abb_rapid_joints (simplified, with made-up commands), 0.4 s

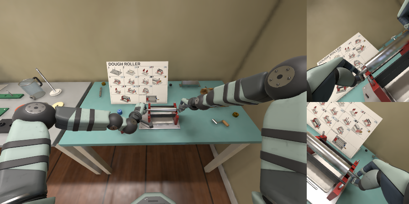R joints 135 12 6 105 -4 6 -2, 574 -171 959, 0 26 -97, 100 0 0, 0, tips 13 33 104, 14 42 105, 5 38 52, -8 36 47. L joints 101 29 56 113 10 60 -39, 576 35 960, 48 -29 -83, -86 0 -51, 0, tips 12 -36 104, 14 -44 105, 5 -38 53, -8 -36 47. Torso joints 745. Base. Camera 137 -2 1480, 70 -1 -72, -2 -100 0
T_ROB_R: MoveAbsJ [134.8,11.9,5.7,104.7,-4.5,6.0,-2.3], v10, fine, tool0;
T_ROB_R: g_MoveTo 0.0;
T_ROB_R: Set_thumb [12.9,33.3,104.1];
T_ROB_R: Set_index [14.0,42.5,105.3];
T_ROB_R: Set_middle [5.1,37.8,52.4];
T_ROB_R: Set_ring [-8.2,35.9,46.6];
T_ROB_L: MoveAbsJ [101.0,29.4,56.0,112.6,10.3,59.5,-39.0], v10, fine, tool0;
T_ROB_L: g_MoveTo 0.0;
T_ROB_L: Set_thumb [12.3,-36.0,104.0];
T_ROB_L: Set_index [13.9,-43.6,105.2];
T_ROB_L: Set_middle [5.4,-37.6,52.9];
T_ROB_L: Set_ring [-8.4,-36.5,46.6];
Set_torso [745.4];
Set_base [0.0,0.0,0.0];

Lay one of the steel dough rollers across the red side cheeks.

T_ROB_R: MoveAbsJ [133.6,11.9,5.7,104.7,-4.7,7.1,-2.5], v20, fine, tool0;
T_ROB_R: g_MoveTo 0.5;
T_ROB_R: Set_thumb [17.3,50.9,96.8];
T_ROB_R: Set_index [17.2,27.0,98.9];
T_ROB_R: Set_middle [5.1,37.3,53.0];
T_ROB_R: Set_ring [-8.2,36.0,46.5];
T_ROB_L: MoveAbsJ [100.5,28.5,54.7,112.1,8.8,60.3,-39.4], v20, fine, tool0;
T_ROB_L: Set_thumb [17.8,-53.1,97.0];
T_ROB_L: Set_index [17.0,-29.0,98.9];
T_ROB_L: Set_middle [5.4,-37.6,52.8];
T_ROB_L: Set_ring [-8.4,-35.9,47.0];
Set_base [0.2,-0.1,0.0];
